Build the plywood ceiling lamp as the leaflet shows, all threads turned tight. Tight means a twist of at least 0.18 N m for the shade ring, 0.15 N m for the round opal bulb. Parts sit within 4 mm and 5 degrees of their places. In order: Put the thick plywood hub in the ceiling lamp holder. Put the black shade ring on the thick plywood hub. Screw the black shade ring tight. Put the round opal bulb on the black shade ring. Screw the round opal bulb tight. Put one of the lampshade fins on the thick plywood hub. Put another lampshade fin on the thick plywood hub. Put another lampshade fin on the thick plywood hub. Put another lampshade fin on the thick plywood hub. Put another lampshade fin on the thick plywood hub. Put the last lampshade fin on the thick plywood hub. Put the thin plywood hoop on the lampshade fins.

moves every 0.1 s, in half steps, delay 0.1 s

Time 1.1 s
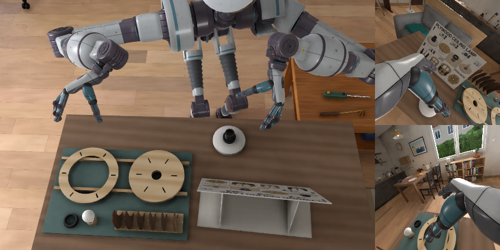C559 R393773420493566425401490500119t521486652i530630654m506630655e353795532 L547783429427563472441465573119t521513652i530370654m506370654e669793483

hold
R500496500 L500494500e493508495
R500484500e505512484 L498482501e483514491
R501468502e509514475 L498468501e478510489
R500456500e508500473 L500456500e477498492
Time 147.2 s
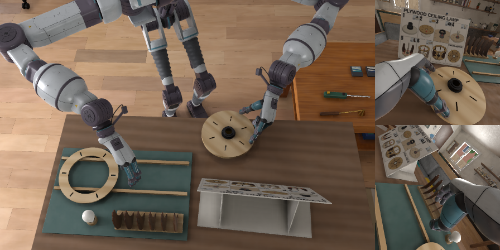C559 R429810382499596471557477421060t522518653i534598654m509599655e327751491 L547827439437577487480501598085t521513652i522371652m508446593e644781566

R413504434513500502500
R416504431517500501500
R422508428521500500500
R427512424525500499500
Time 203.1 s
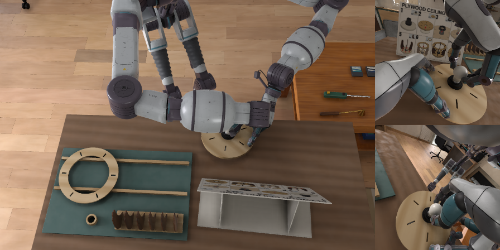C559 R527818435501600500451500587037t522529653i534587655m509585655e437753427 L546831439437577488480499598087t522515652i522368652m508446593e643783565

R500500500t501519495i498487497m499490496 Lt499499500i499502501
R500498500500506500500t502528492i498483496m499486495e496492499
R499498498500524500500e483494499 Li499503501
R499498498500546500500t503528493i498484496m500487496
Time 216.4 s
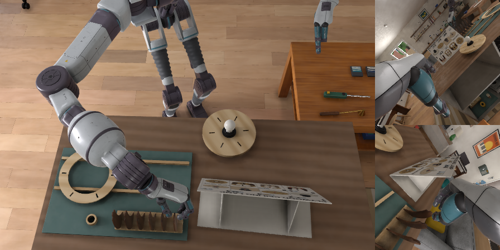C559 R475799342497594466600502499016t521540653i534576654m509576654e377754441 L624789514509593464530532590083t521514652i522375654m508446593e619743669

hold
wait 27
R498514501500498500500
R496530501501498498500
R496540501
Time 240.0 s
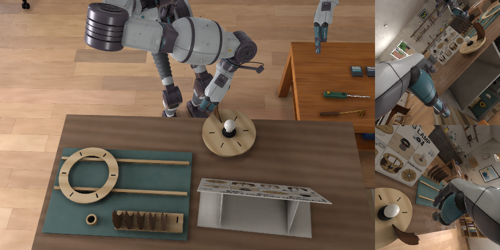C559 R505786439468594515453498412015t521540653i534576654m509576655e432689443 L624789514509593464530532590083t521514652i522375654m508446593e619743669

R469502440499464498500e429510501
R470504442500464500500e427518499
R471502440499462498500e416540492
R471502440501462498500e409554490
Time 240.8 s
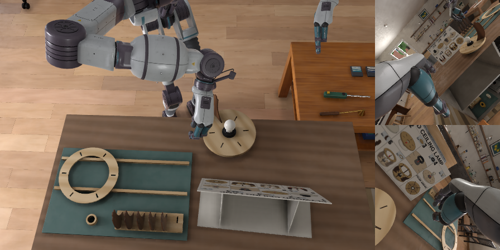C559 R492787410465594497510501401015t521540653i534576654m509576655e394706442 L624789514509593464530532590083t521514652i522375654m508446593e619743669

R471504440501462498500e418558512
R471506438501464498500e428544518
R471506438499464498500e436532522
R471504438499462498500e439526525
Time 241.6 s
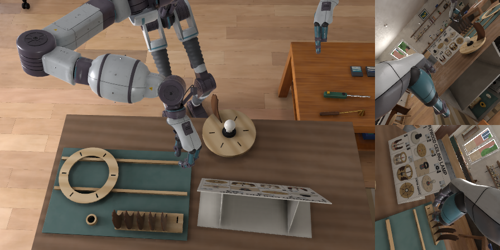C559 R481788385471594482559502419015t521540653i534576654m509576655e371720448 L624789514509593464530532590083t521514652i522375654m508446593e619743669

R472506435500462500500
R473506437499462498500
R473506439501462498500e482512510
R473508437501462498500
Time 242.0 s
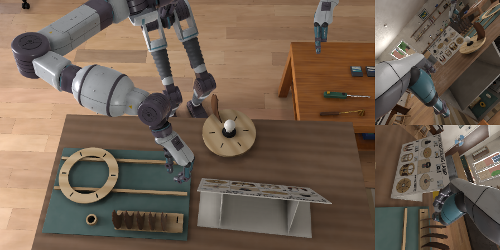C559 R474789370478594474581503442015t521540653i534576654m509576655e364725452 L624789514509593464530532590083t521514652i522375654m508446593e619743669

R474508437499464498500
R473512437500464500500
R473512437500462500500
R473516439499462498500
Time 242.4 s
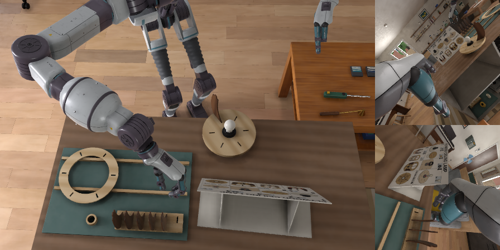C559 R469791358485594470593503463015t521540653i534576654m509576655e364728451 L624789514509593464530532590083t521514652i522375654m508446593e619743669

R476522442500464500500
R479528450498466501500
R485530465498472501500e520522483
R490528482498480501500
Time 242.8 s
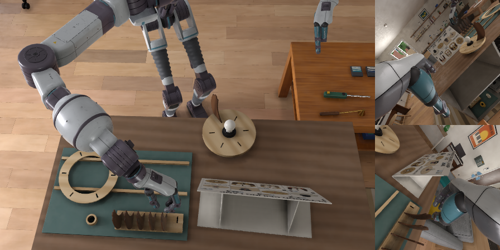C559 R464796345495594467600502492015t521540653i534576654m509576655e369736446 L624789514509593464530532590083t521514652i522375654m508446593e619743669

R498516494
R500506500500496500500
hold
hold
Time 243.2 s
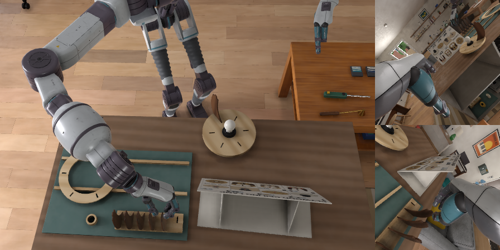C559 R463799343497594466600502499015t521540653i534576654m509576655e370738445 L624789514509593464530532590083t521514652i522375654m508446593e619743669

hold
hold
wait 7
R499514498
R499530498
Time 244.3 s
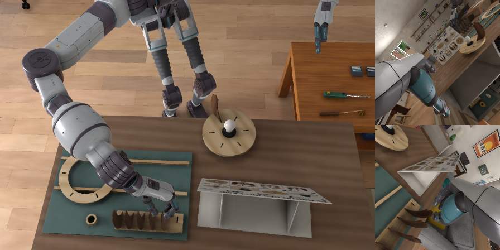C559 R463799343497594466600502499015t521540653i534576654m509576655e370738445 L624789514509593464530532590083t521514652i522375654m508446593e619743669

R499540498
R500540500
R500536500e501512498
R500528500e503506497
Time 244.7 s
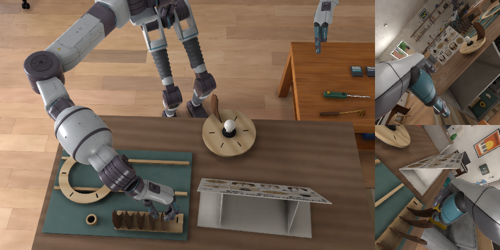C559 R463807343497594466600502499015t521540653i534576654m509576655e370741445 L624789514509593464530532590083t521514652i522375654m508446593e619743669

R500516500e503502497
hold
hold
Rt500501500i500499500m500498500
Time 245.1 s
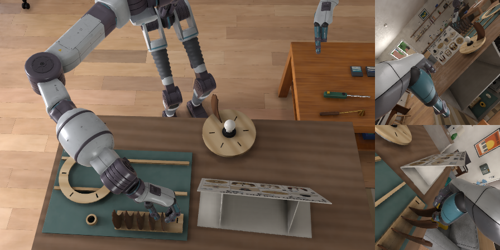C559 R463810343497594466600502499015t521540653i534576654m509576655e370742445 L624789514509593464530532590083t521514652i522375654m508446593e619743669

Rt500504500i500496500m500495500
Rm500495500
Rt500504500i500496500m500495500
Rt500504500i500496500m500494500
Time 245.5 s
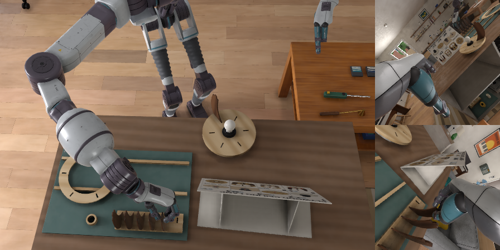C559 R463810343497594466600502499008t521544653i534573654m509571655e370741445 L624789514509593464530532590083t521514652i522375654m508446593e619743669

Rt500504500i500496500m500495500
Rt500504500i500495500m500495500
Rt500499500i500495500m500499499
Rt500503499i499499500m500498499
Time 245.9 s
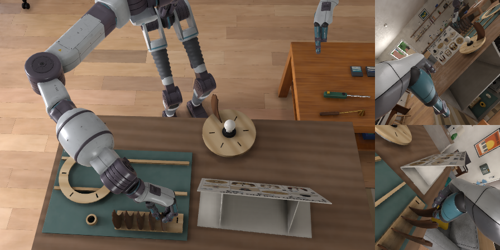C559 R463810343497594466600502499001t521546654i534569655m509567655e370741445 L624789514509593464530532590083t521514652i522375654m508446593e619743669

Rt501510496i499498498m499495497
Rt502516495i498496498m499493497
Rt502516495i499494498
Ri498493498
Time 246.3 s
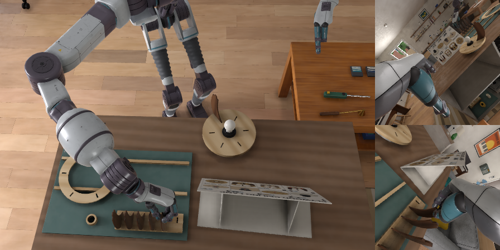C559 R463810343497594466600502499000t522547653i534569655m509566654e370742445 L624789514509593464530532590083t521514652i522375654m508446593e619743669

hold
R502500499
Rt501514495i499493497
R502500501
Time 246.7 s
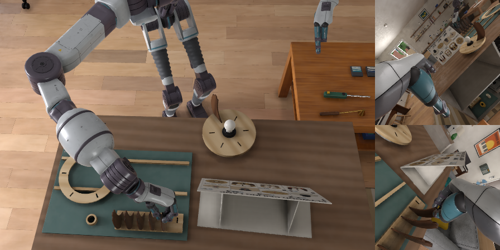C559 R463810343497594466600502499000t521548653i533568655m509566654e370742445 L624789514509593464530532590083t521514652i522375654m508446593e619743669

hold
hold
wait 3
R500478500
R501458502
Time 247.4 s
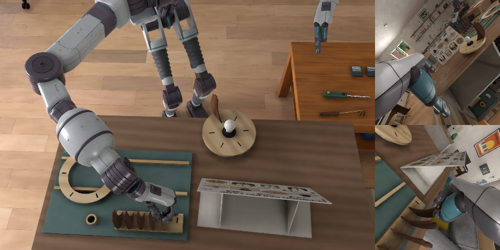C559 R464810343497594466600502499000t521548653i534568654m509566654e370741445 L624789514509593464530532590083t521514652i522375654m508446593e619743669

R507446517501510498500
R517450535502520499500e481464518
R528458556500528500500e472456525
R532468572499534498500e472458525
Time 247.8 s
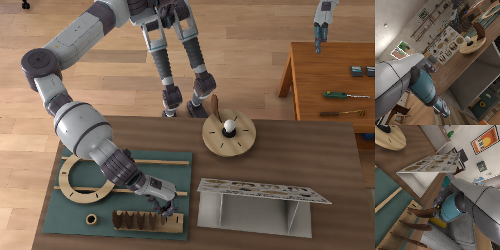C559 R466799348495594467599502489000t521548653i534568654m509566655e366734448 L624789514509593464530532590083t521514652i522375654m508446593e619743669

R536476579499536498500e474464525
R537484581499536498500
R537490581499536498500
R537490581499538498500
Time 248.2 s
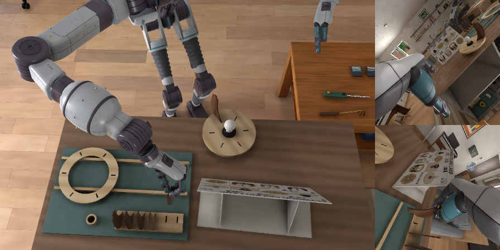C559 R473795363488594468594501466000t521548653i534568654m509566655e363729451 L624789515509593464530532590083t521514652i522375654m508446593e619743669

R538490583500538500500
R540488582500538500500e519476492
R539490580499538498500e528472487
R539492580499536498500
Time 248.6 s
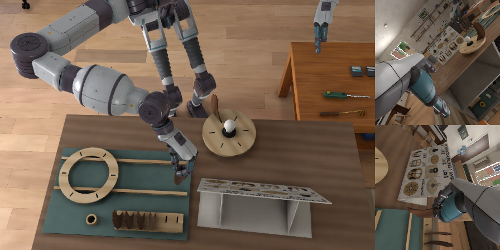C559 R481793383480594473579499439000t521548653i534568654m509566655e365724451 L624789514509593464530532590083t521514652i522375654m508446593e619743669

R539490580500536500500
R537494581500538500500
R537492581498538501500e567466471
R540492582498538501500e579460470
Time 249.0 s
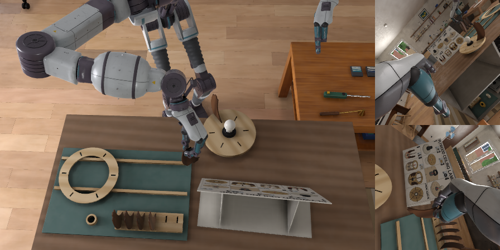C559 R488791398475594477562498422000t521548653i534568654m509566655e373720447 L624789514509593464530532590083t521514652i522375654m508446593e619742669

R540492582501538502500e587460469
R540496582501538502500e593462470
R539498580501538502500e600464472
R537502581501536502500e606466476
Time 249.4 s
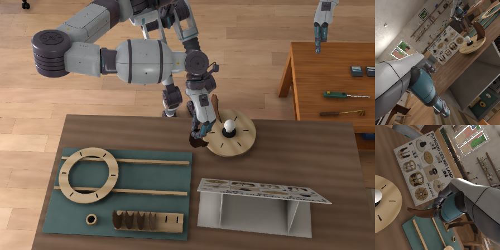C559 R497789418470594485535496406000t521548653i534568654m509566655e395711440 L624789514509593464530532590083t521514652i522375654m508446593e619743669

R535508573501534502500
R530514564501530502500
R520522544501520502500
R511524522502510501500
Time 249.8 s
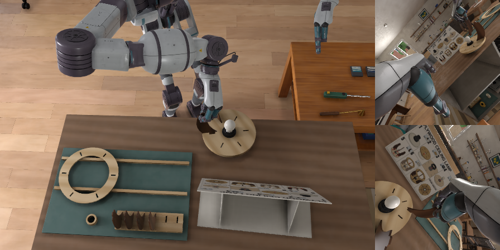C559 R504791433467594491512495401000t521548653i534568654m509566655e413708436 L624789515509593464530532590083t521514652i522375654m508446593e619743669

R505516509
hold
R500500500501500502500
hold
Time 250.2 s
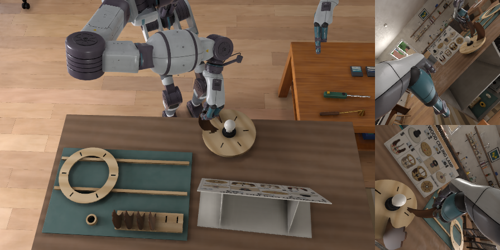C559 R504794435467594493510496401000t521548653i534568654m509566655e415709435 L624789514509593464530532590083t521514652i522375654m508446593e619743669

hold
R500500500
hold
hold
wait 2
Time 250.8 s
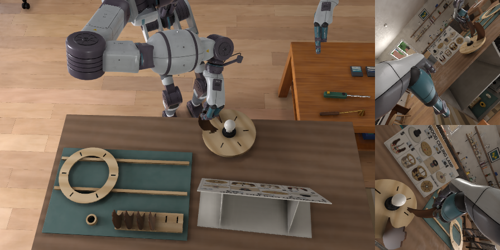C559 R504794435466594493510496401000t521548653i534568654m509566655e415709435 L624789514509593464530532590083t521514652i522375654m508446593e619743669

hold
Rt500513496i499494498
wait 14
R501508502500498500500
R499516504502496501500
R500520506503496503500
R499516504503496503500
